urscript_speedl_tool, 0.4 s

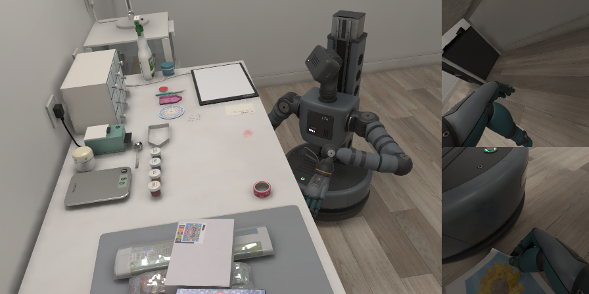R 151 1383 1483, 17 80 58, 59 39 -70, 0, tips 14 40 125, 16 52 126, 6 43 73, -10 40 64, -22 39 58. L 251 1060 1065, 0 100 0, 62 0 79, 96, tips 15 12 123, 21 -106 124, 4 -106 125, -13 -107 122, -28 -104 102. Camera 1459, -5 58 82, 100 9 0

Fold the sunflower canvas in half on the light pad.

speedl(in_tool([0.001, -0.003, -0.005, 0.00, 0.00, 0.00]), a=5) # right
rq_move(255) # right
set_thumb([0.000, 0.005, -0.001]) # right
set_index([0.001, -0.004, -0.001]) # right
set_middle([0.000, 0.000, -0.007]) # right
set_ring([0.000, 0.000, -0.007]) # right
set_little([0.002, 0.001, -0.004]) # right
speedl(in_tool([0.000, 0.000, 0.000, 0.00, 0.00, 0.00]), a=5) # left
rq_move(0) # left
set_thumb([0.000, 0.000, 0.000]) # left
set_index([0.000, 0.000, 0.000]) # left
set_middle([0.000, 0.000, 0.000]) # left
set_ring([0.000, 0.000, 0.000]) # left
set_little([0.000, 0.000, 0.000]) # left
